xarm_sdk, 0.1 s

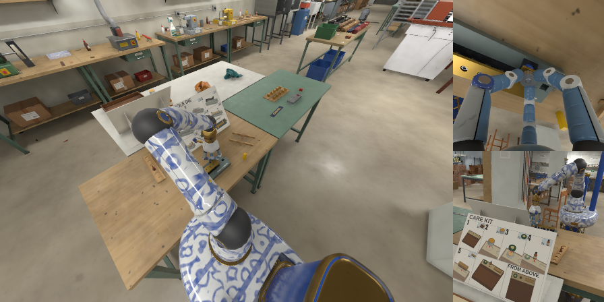R 419 -246 69, 0 0 -100, -8 -100 0, 17, tips 0 -17 145, 14 9 146, -13 10 145. Base. Camera -8 94 760, 44 -48 -76, -74 -68 0
arm.set_servo_cartesian([419.0, -246.2, 68.5, -179.9, 0.0, -4.5])
arm.set_gripper_position(103)
arm.move_thumb(0.0, -17.0, 145.5)
arm.move_index(13.5, 8.8, 145.5)
arm.move_middle(-13.4, 9.7, 145.3)
base.move(0.0, 0.0, 0.0)

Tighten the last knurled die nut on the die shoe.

arm.set_servo_cartesian([419.7, -245.1, 68.3, -179.9, 0.0, -33.1])
arm.set_gripper_position(16)
arm.move_thumb(0.0, 2.5, 135.0)
arm.move_index(-10.2, -5.9, 128.6)
arm.move_middle(9.1, -5.9, 129.4)
base.move(0.0, -0.1, 0.0)
